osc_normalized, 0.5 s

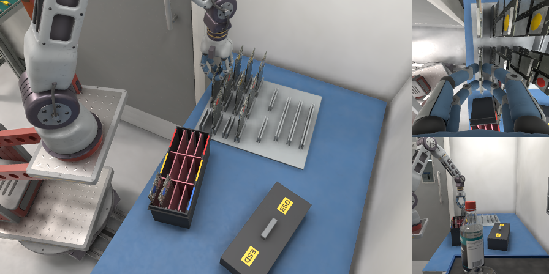R 688 273 155, 0 0 -100, 97 -23 0, 3, tips 18 -9 148, 18 10 147, -18 10 148, -18 -9 148. Base. Camera 763 -469 916, -8 54 -84, 99 14 0

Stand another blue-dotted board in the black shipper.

[-0.005, -0.014, 0.275, 0.000, 0.000, 0.000, 1.00, 0.000, 0.092, -0.039, 0.000, -0.100, -0.064, 0.000, -0.133, -0.063, 0.000, 0.098, -0.061, 0.000, 0.000, 0.000]
